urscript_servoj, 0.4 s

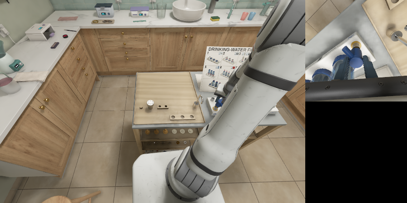R joints 41 18 127 4 23 -9, 404 -288 116, 17 -11 -98, 57 82 1, 30. Torso joints 499. Base. Camera -2 142 703, 60 -6 -80, -10 -100 0
servoj([0.7105, 0.3186, 2.2159, 0.0676, 0.4026, -0.1581])
rq_move(185)
set_torso([0.499])
set_base([0.000, 0.000, 0.0000])

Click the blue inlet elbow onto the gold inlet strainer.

servoj([0.7089, 0.3395, 2.2191, 0.0707, 0.3786, -0.1597])
rq_move(204)
set_base([0.000, 0.000, -0.0002])
